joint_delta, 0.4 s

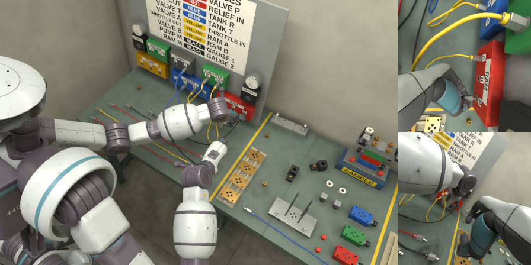R joints 0 50 7 139 16 -55 40, 557 -352 968, 43 0 -90, 90 0 43, 19, tips 24 31 133, 25 85 135, 9 54 92. L joints 63 -18 -41 65 0 -83 173, 832 -303 896, 69 -54 -48, 13 -56 82, 1, tips 22 -42 153, 26 -71 156, 8 -56 79. Torso joints 501. Base. Camera -68 -651 2067, 50 32 -80, 56 -83 2

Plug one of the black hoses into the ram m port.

R501500499500500500500499t500500500i500500500m500500500 L508497505484502508496499t505477492i503526489m500500500 B500500500
